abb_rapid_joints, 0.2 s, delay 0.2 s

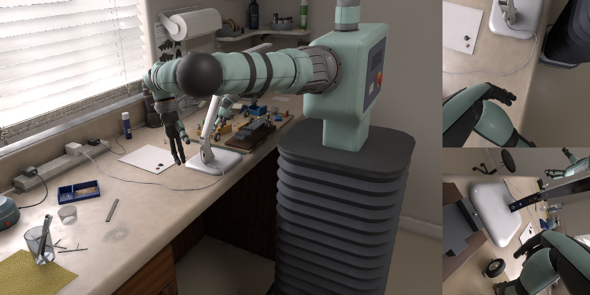R joints 44 29 -49 104 72 -73 -12, 444 6 65, 36 0 -93, 1 100 0, 29, tips 13 10 105, 12 68 106, 5 36 62. L joints 68 91 -74 115 135 -114 46, 300 399 171, -71 41 -57, -49 29 82, 81, tips 13 10 103, 18 -89 104, 3 -90 105. Torso joints 348. Base. Camera -274 1112 612, 49 -76 -43, -85 -52 -4
T_ROB_R: MoveAbsJ [43.8,29.0,-48.7,103.6,72.0,-72.9,-11.5], vmax, fine, tool0;
T_ROB_R: g_MoveTo 29.2;
T_ROB_R: Set_thumb [12.7,10.4,104.9];
T_ROB_R: Set_index [12.4,68.3,105.6];
T_ROB_R: Set_middle [5.4,36.3,62.4];
T_ROB_L: MoveAbsJ [67.9,90.7,-74.3,114.7,134.5,-113.8,46.0], vmax, fine, tool0;
T_ROB_L: g_MoveTo 80.6;
T_ROB_L: Set_thumb [12.7,10.3,103.3];
T_ROB_L: Set_index [17.8,-89.0,104.3];
T_ROB_L: Set_middle [3.4,-89.5,105.2];
Set_torso [348.0];
Set_base [0.0,0.0,0.0];

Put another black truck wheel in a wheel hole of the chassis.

T_ROB_R: MoveAbsJ [43.4,28.1,-49.1,103.2,69.3,-72.2,-11.2], vmax, fine, tool0;
T_ROB_R: g_MoveTo 29.5;
T_ROB_R: Set_thumb [12.7,10.6,104.9];
T_ROB_R: Set_index [12.4,68.0,105.6];
T_ROB_R: Set_middle [5.4,36.4,61.9];
Set_base [0.1,-0.1,0.0];
